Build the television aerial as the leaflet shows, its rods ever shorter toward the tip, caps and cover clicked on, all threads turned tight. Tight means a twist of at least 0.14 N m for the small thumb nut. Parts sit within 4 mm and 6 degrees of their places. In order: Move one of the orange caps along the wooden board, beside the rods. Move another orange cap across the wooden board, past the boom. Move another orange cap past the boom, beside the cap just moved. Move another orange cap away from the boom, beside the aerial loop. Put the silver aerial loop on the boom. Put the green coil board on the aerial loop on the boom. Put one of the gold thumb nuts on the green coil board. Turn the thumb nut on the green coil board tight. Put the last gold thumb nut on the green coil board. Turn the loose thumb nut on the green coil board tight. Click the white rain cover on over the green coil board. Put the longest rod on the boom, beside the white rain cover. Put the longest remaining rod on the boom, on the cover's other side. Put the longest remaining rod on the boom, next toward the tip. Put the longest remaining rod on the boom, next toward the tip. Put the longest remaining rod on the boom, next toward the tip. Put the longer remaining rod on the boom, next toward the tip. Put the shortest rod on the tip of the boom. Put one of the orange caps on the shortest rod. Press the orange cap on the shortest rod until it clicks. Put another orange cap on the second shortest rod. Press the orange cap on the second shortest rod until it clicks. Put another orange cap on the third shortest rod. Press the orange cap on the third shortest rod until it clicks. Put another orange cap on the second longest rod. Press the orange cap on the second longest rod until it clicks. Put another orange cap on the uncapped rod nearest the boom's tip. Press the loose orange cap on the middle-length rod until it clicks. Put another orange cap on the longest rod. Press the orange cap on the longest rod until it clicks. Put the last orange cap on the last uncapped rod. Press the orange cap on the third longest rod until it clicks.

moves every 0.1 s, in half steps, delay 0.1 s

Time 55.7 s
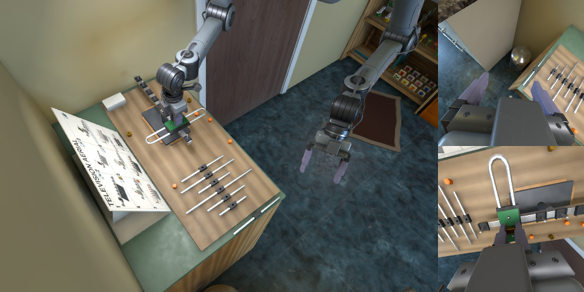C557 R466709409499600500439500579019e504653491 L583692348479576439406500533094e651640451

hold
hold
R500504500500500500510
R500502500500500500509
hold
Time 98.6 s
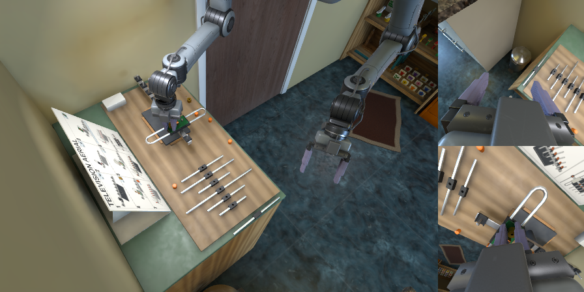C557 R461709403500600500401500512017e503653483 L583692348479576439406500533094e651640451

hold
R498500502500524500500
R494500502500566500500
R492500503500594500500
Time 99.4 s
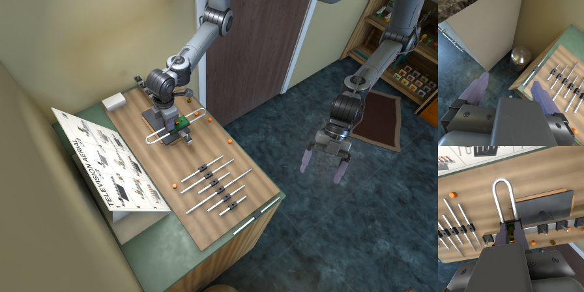C557 R459710404500600500459500591017e501653484 L583692348479576439406500533094e651640451

R497500510500602500500
R499500508500578500500
R500500504500536500500
hold
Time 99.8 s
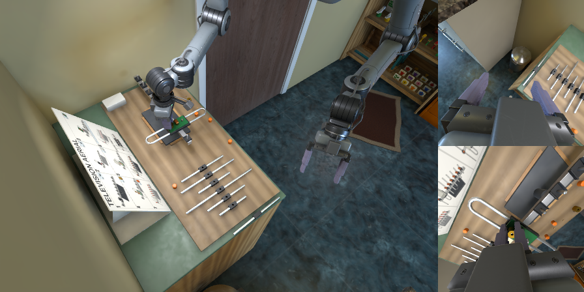C557 R459710406500600500512500599017e500652484 L583692348479576439406500533094e651640451

R500500500
R500500500500500500500
R500500500500500500510
R500500500500500500508
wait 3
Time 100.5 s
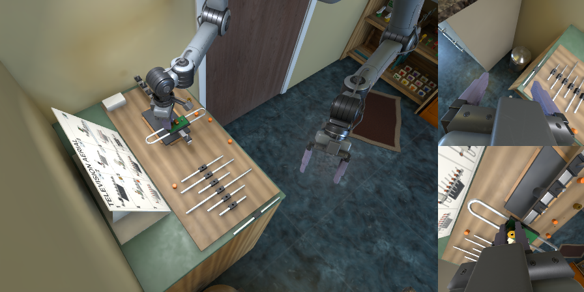C557 R459710406500600500513500599027e500652484 L583692348479576439406500533094e651640451

hold
R500500498500476500500
R500500494500434500500
R501500492500406500500
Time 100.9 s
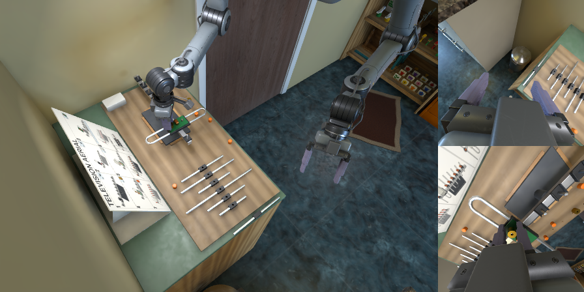C557 R459710405500600500489500599025e500652484 L583692348479576439406500533094e651640451

R503500492500398500500
R505500492500398500500
R506500494500398500500
R506500494500398500500
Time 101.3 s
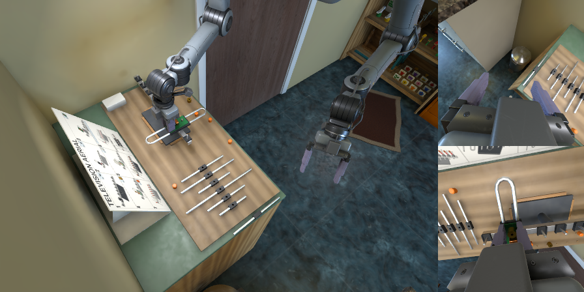C557 R460710404500600500422500563025e502653484 L583692348479576439406500533094e651640451

R508500497500400500500
R506500498500422500475
R504500500500462498500
hold
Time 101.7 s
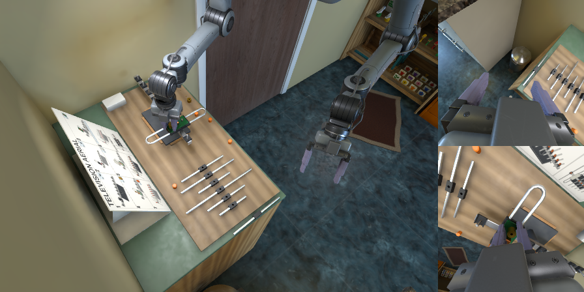C557 R461710403500600500401500512025e503653483 L583692348479576439406500533094e651640451

R500500498
hold
hold
hold
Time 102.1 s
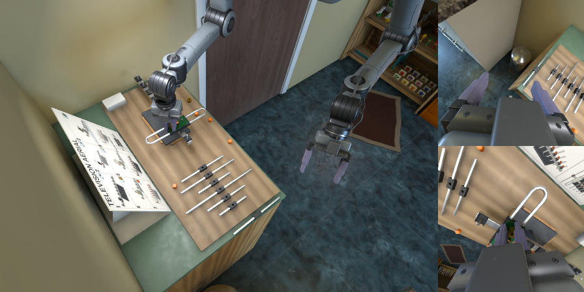C557 R461710403500600500401500512017e503653483 L583692348479576439406500533094e651640451

hold
R498500502500524502500
R494500502500566502500
R492500503500594500500
R492500505500602500500
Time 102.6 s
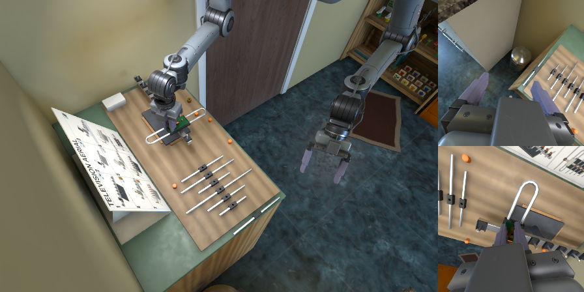C557 R460710403500600500415500553017e503653484 L583692348479576439406500533094e651640451

R494500506500602500500
R495500508500602500500
R495500508500600500500
R497500508500600500500
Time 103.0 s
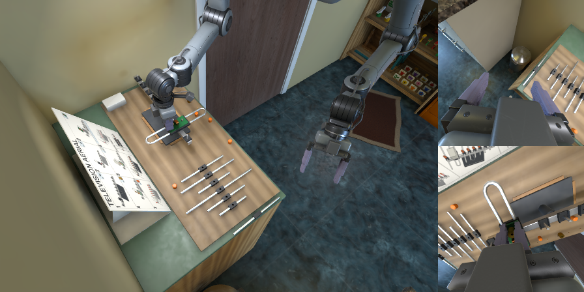C557 R459710405500600500477500597017e501653484 L583692348479576439406500533094e651640451

R499500508500578500510
R500500504500538500508
hold
hold
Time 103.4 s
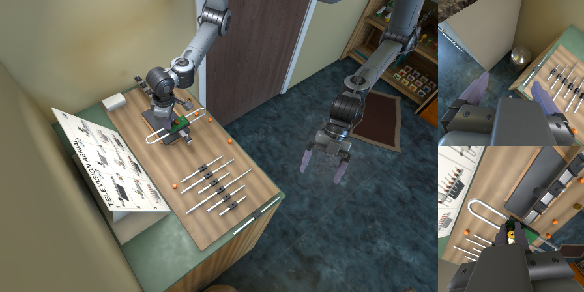C557 R459710406500600500513500599027e500652484 L583692348479576439406500533094e651640451

hold
hold
R500500498500476500500
R500500494500434500500
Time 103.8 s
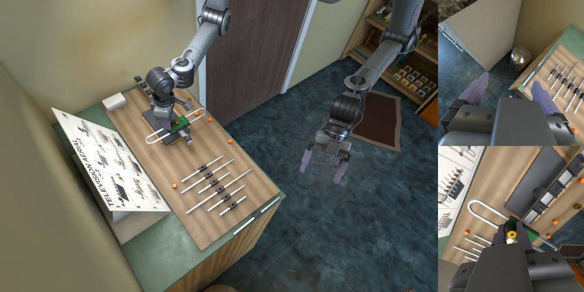C557 R459710406500600500506500600025e500652484 L583692348479576439406500533094e651640451

R501500492500406500500
R503500490500398500500
R505500492500398500500
R506500494500398500500
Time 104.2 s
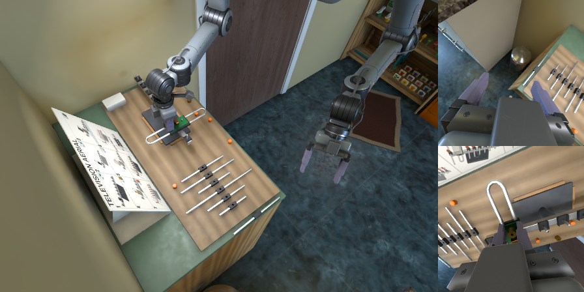C557 R460710404500600500436500577025e502653484 L583692348479576439406500533094e651640451

R508500497500398500500
R508500497500400500500
R506500496500422500475
R502500498500464500500
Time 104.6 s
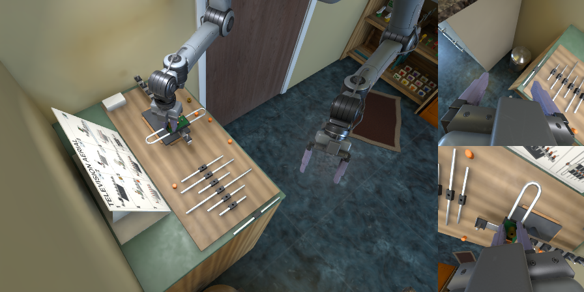C557 R461710403500600500401500516025e503653483 L583692348479576439406500533094e651640451

hold
hold
R500500500500500500500
hold
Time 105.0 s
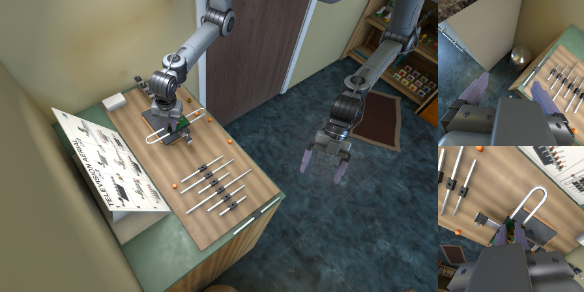C557 R461710403500600500401500513017e503653483 L583692348479576439406500533094e651640451

hold
hold
R498500502500524500500
R494500502500566500500
R492500503500594500500
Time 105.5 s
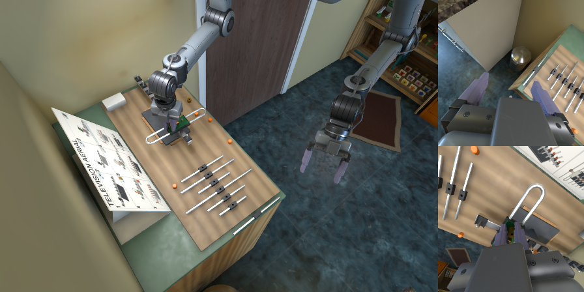C557 R461710403500600500406500535017e503653484 L583692348479576439406500533094e651640451

R492500505500600500500
R494500506500602500500
R493500508500602500500
R495500508500602500500
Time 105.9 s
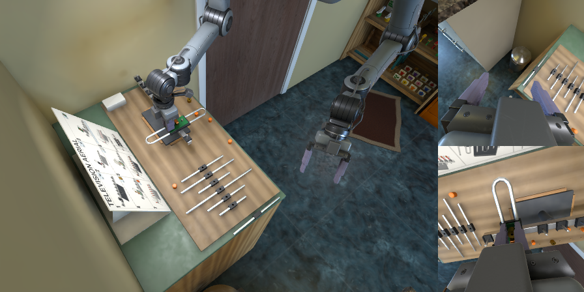C557 R459710404500600500458500591017e501653484 L583692348479576439406500533094e651640451

R497500508500602500500
R499500508500578500500
R500500504500538500500
hold
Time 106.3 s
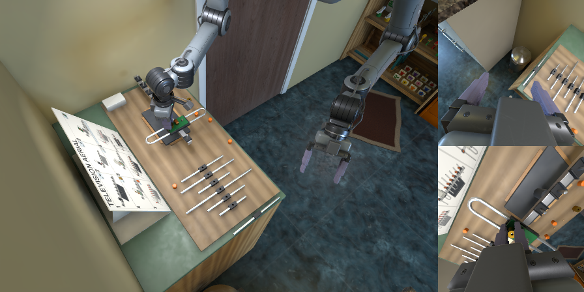C557 R459710406500600500513500599017e500652484 L583692348479576439406500533094e651640451

hold
R500500500500498500510
R500500500500498500508
hold
hold
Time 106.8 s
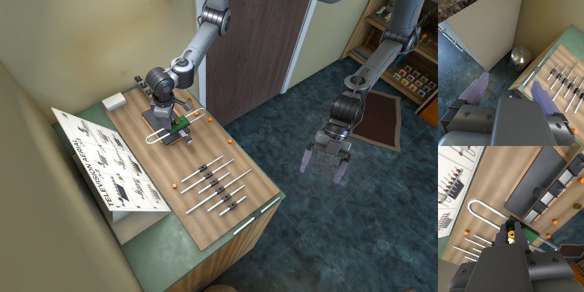C557 R459710406500600500513500599018e500652484 L583692348479576439406500533094e651640451

hold
hold
R500500500500494500500
R500500496500458500500
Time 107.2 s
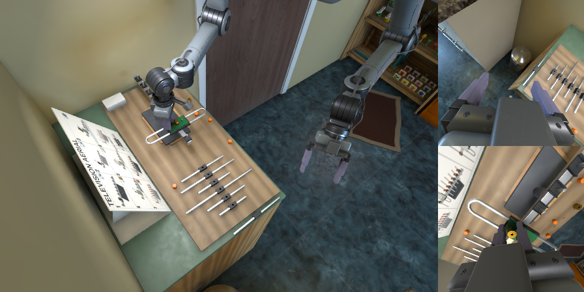C557 R459710406500600500512500599025e500652484 L583692348479576439406500533094e651640451

R501500492500418500500
R503500492500400500500
R503500492500398500500
R505500492500398500500
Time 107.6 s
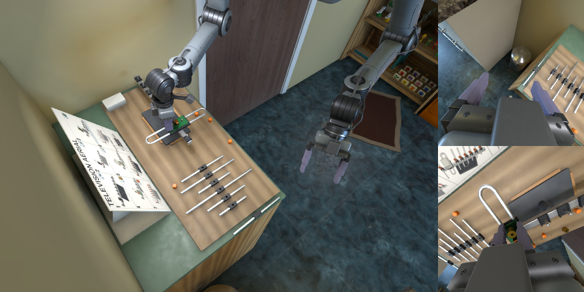C557 R459710404500600500453500588025e501653484 L583692348479576439406500533094e651640451

R506500494500398500500
R508500497500398500500
R508500499500406500475
R504500498500442498500
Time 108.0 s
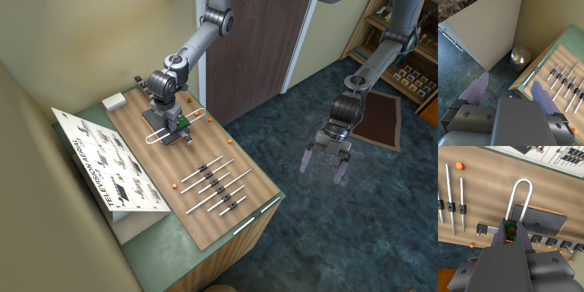C557 R461710403499600500404499529025e503653484 L583692348479576439406500533094e651640451

R502500498500480498500
hold
hold
hold
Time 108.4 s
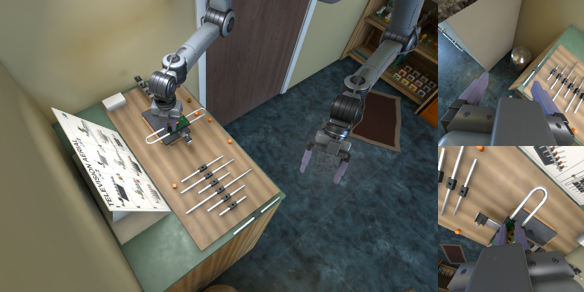C557 R461710403500600500401500512017e503653483 L583692348479576439406500533094e651640451

R498500502500508500500
R496500502500548500500
R492500503500592502500
R492500505500610502500
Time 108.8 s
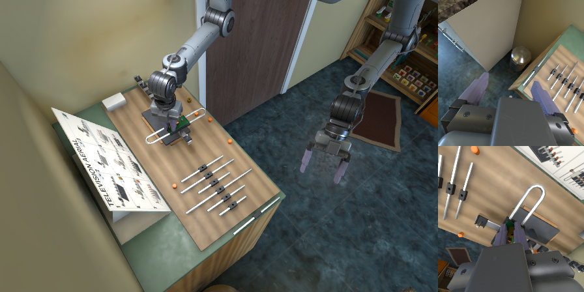C557 R461710403500600500407500537017e503653483 L583692348479576439406500533094e651640451

R491500507500614500500
R493500510500612500500
R495500510500604500500
R498500506500566500500
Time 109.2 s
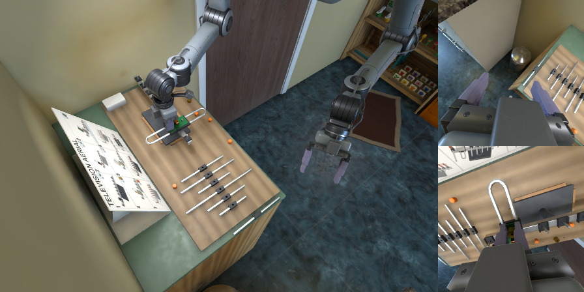C557 R459710405500600500467500594017e501653484 L583692348479576439406500533094e651640451

hold
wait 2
R500500500500500500510
R500500500500500500508
hold
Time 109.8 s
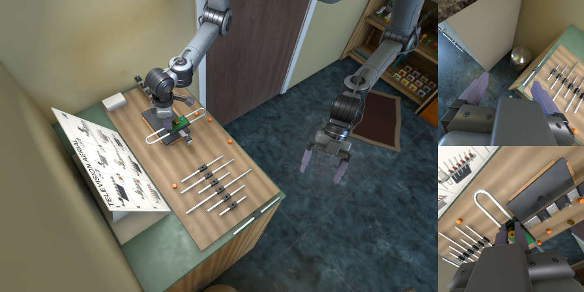C557 R459710405500600500486500599017e501653484 L583692348479576439406500533094e651640451

hold
hold
hold
R502500500500478500500
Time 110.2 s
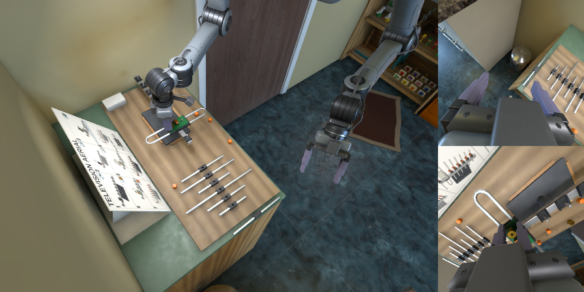C557 R459710405500600500486500599025e501653484 L583692348479576439406500533094e651640451

R506500496500436500500
R506500496500408500500
R506500496500400500500
R504500496500398500500
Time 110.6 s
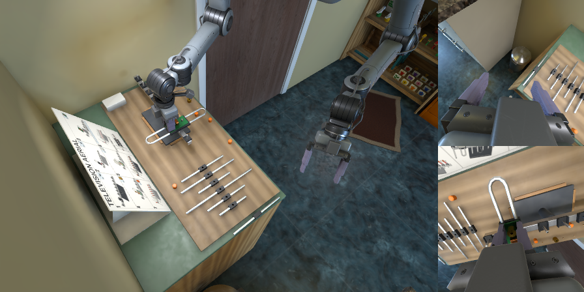C557 R460710404500600500432500573025e502653484 L583692348479576439406500533094e651640451

R504500496500398500500
R504498496500422500475
R502498498500464500500
hold
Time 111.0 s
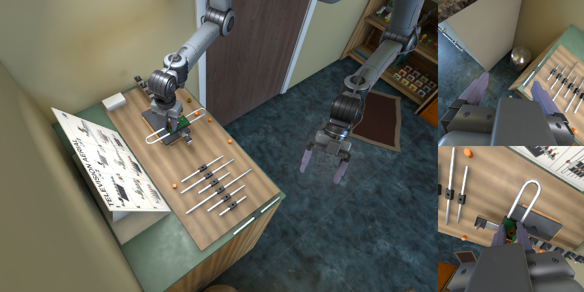C557 R461710404500600500403500526020e503653484 L583692348479576439406500533094e651640451

hold
hold
hold
R498500500500514500500
R496500502500538500500
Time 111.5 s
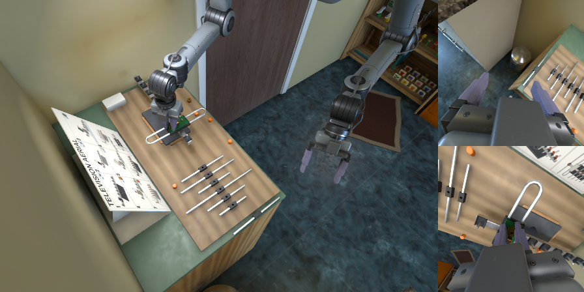C557 R461710404500600500404500530018e503653484 L583692348479576439406500533094e651640451

R496500502500556500500
R496500502500562500500
R496500502500546502500
R498500502500520502500
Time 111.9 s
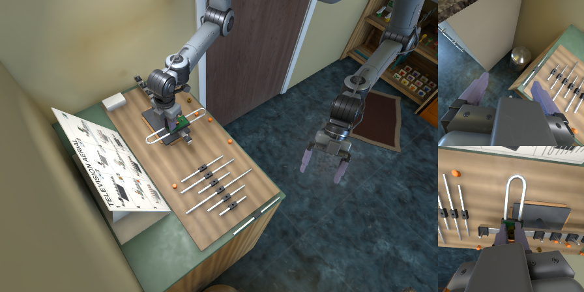C557 R461710404500600500424500565018e502653484 L583692348479576439406500533094e651640451

R500500502500506500500
hold
hold
R498500502500532500500
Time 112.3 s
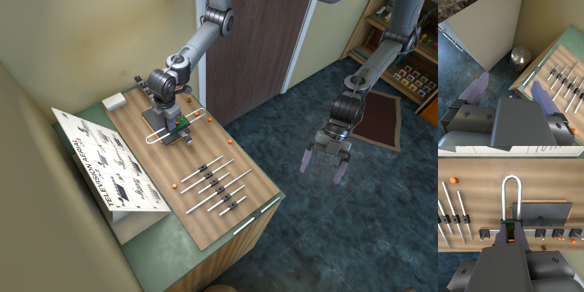C557 R460710404500600500425500567017e502653484 L583692348479576439406500533094e651640451

R498500504500560500500
R498500502500544500500
hold
hold
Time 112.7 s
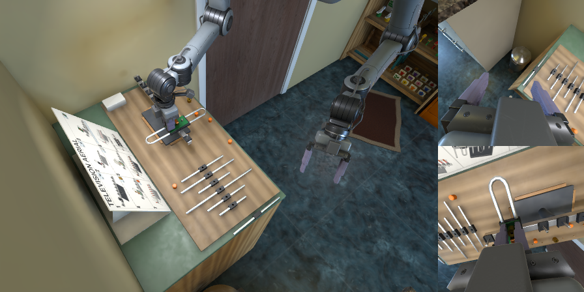C557 R460710405500600500447500585017e502653484 L583692348479576439406500533094e651640451

R498500502500534500500
R498500504500562500500
R498500504500546500500
R500500502500518500500
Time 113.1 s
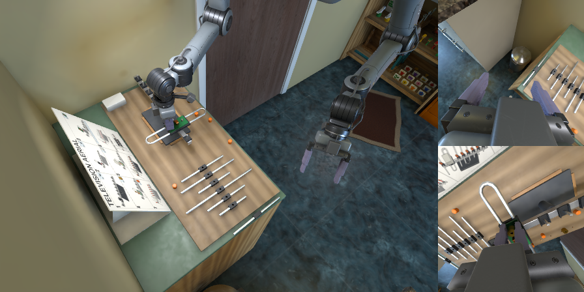C557 R460710405500600500473500596018e501653484 L583692348479576439406500533094e651640451

hold
hold
R500500502500528500500
R500500504500552500500
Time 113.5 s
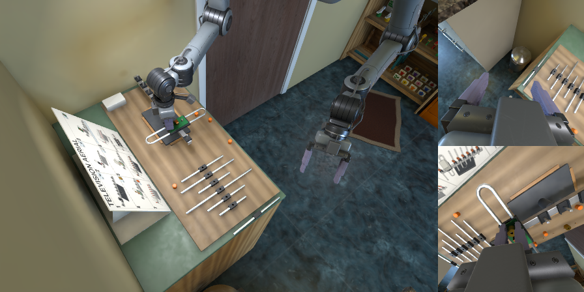C557 R460710405500600500477500597018e501653484 L583692348479576439406500533094e651640451

R498500502500540500500
hold
hold
R500500500500500500510
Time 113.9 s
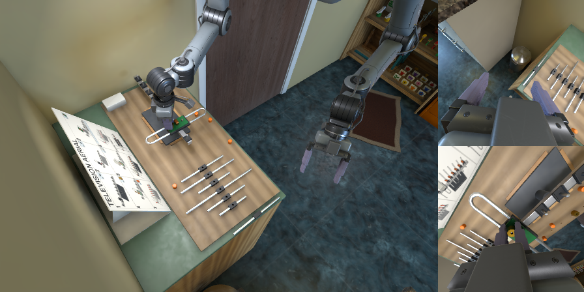C557 R460710405500600500501500600018e501653484 L583692348479576439406500533094e651640451

R500500500500500500507
hold
hold
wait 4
R500486500
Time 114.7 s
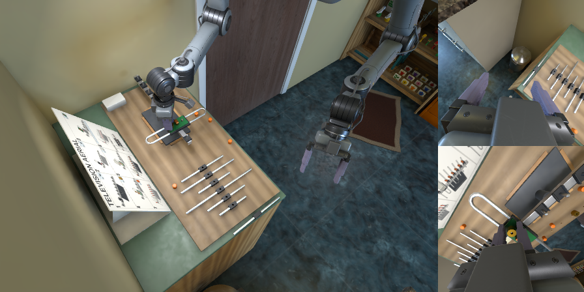C557 R460710405500600500501500600025e501653484 L583692348479576439406500533094e651640451

R502470502500498500500
R505464510500492500500
R513468521502484500506
R522480532502474500500
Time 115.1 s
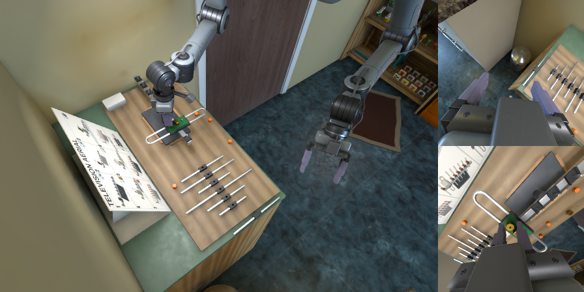C557 R461703408500600500494500600025e498652488 L583692348479576439406500533094e651640451

R526490538500468500500
R529498540500464500500
R527500540500464500500
R527500540500464500500
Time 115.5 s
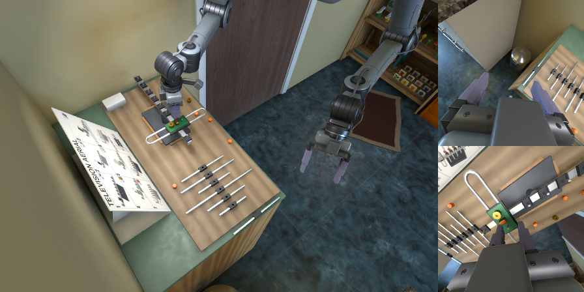C557 R467701416500600500468500595031e503652498 L583692348479577439406500533094e651640451

R527500540500466500500
R529500542500464500500
R527500542500464498500
R527502540500466498500
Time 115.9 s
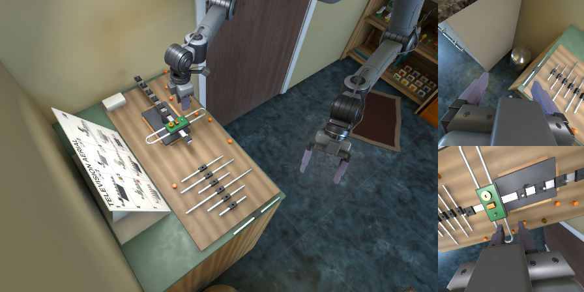C557 R473701426500600500444500583031e508650508 L583692348479577439406500533094e651640451

R526502536500468500500
R518500527500476500500
R511500517500486500500
R506500506500494500500
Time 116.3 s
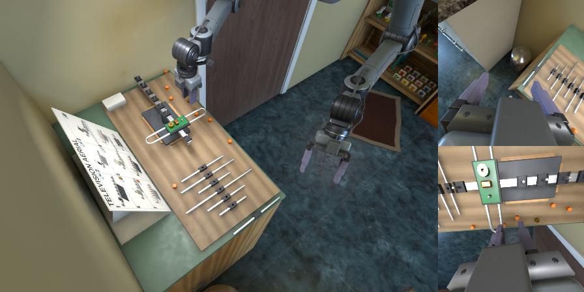C557 R478701432500600499429500571031e513648515 L583692348479577439406500533094e651640451

hold
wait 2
B501501496
B504502486
B508502471
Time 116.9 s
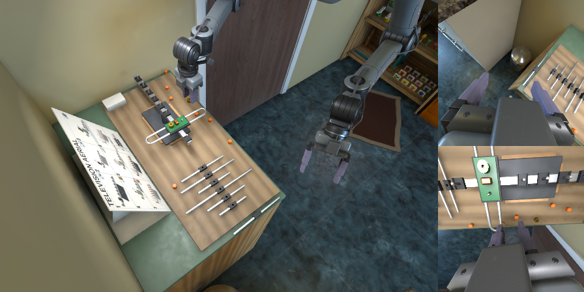C557 R478701432500600500429500571031e514648515 L582692347478577439406500534094e651640448

B513503457
B516504445
B518505436
B520505431
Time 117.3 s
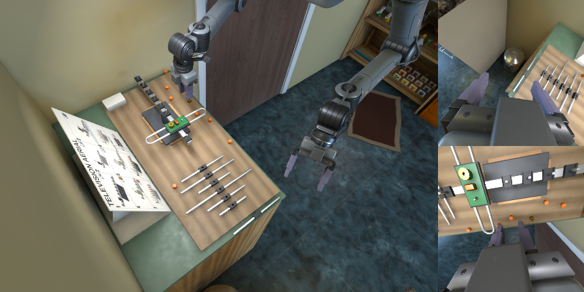C557 R472701439500600500440500580031e520648516 L563692340470576443412500547094e645640428

B520505430
B520505432
B518504437
B515503446
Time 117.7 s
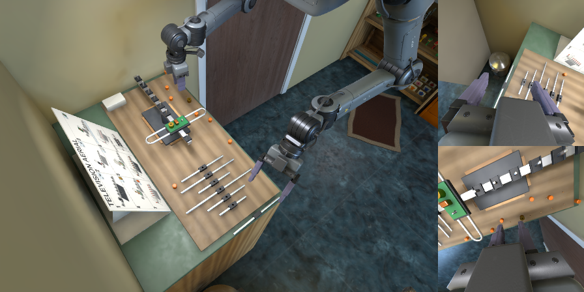C557 R465701450500600500459500591031e529648516 L533692334459576450423500564094e632640404

B512503458
B508502473
R502500499 B503501488
hold
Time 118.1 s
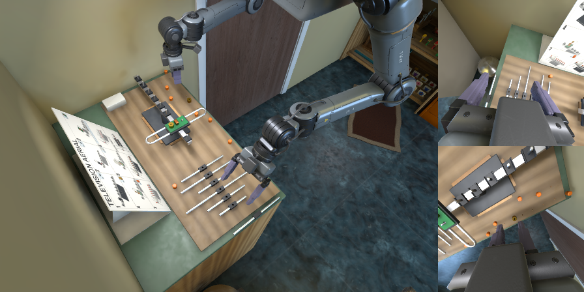C557 R463701457500600499469500595031e532648515 L517692334453576455431500573094e625640394

hold
hold
hold
hold
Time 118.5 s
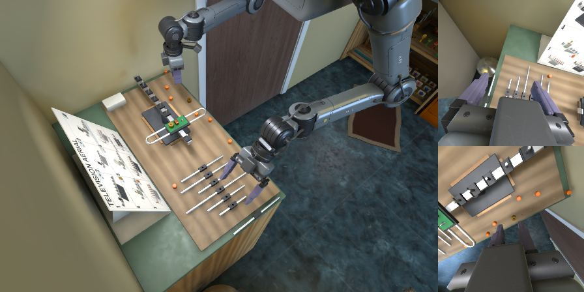C557 R463701457500600500469500595031e532648515 L517692334453576456431500573094e625640394

R506512504500494500500
R514530507500488500500
R528554514500480500500
R537572519500472500500
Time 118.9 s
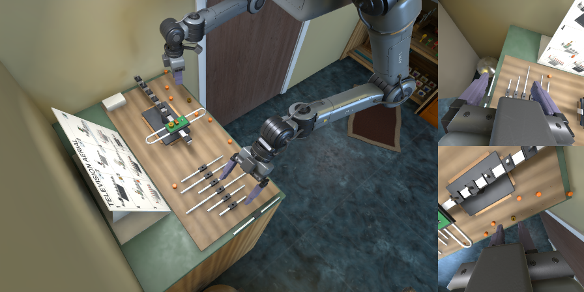C557 R465706458500600500463500593031e536647516 L517692334453576456431500573094e625640394

R542580521500468500500
R539578520500468500500
R529558516500476500500
R519536509500486500500
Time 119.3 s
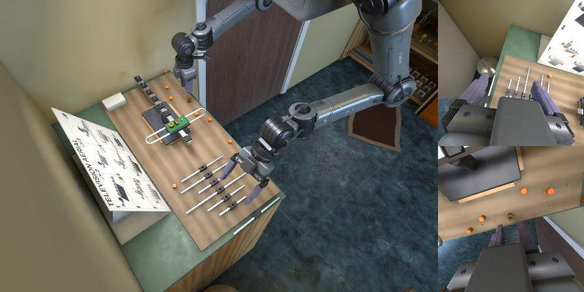C557 R474723463500600500443500582031e543644516 L517692334453577456431500573094e625640394

R509518505500492500500
hold
hold
R499498498
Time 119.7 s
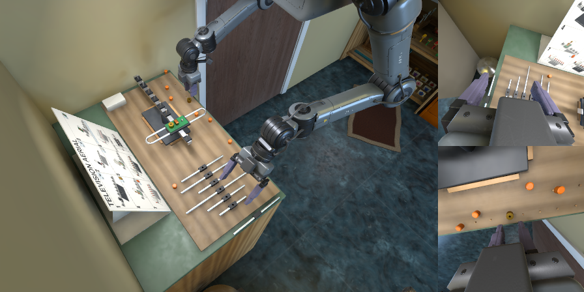C557 R475726464500600500438500579031e543644517 L517692334453576456431500573094e625640394

R499500498
R499512498
R497526499
R499536498
R499542498
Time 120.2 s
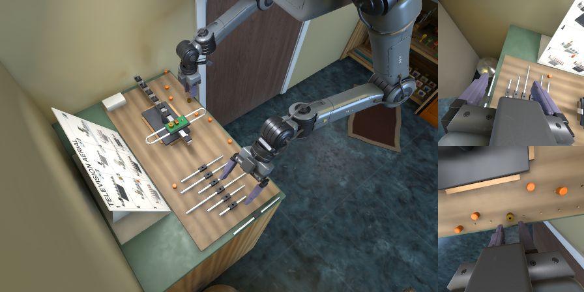C557 R475730463500600500439500579031e542645515 L517692334453576456431500573094e625640394

R500536500
R498526501
R500514500
hold
